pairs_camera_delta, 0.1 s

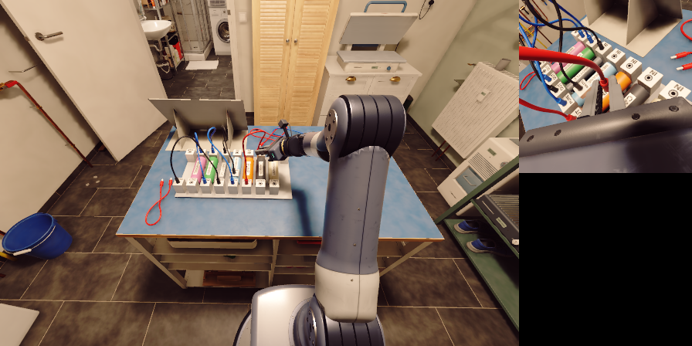R 1 -89 804, -73 3 68, 55 -57 62, 13. Base. Camera 692, 0 -68 -74

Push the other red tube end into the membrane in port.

position x=-27 y=-10 z=+15 rotation rx=+1.9 ry=-5.3 rz=-7.3 grip=-12 | base forward=+0 left=+0 turn_left=+0.0
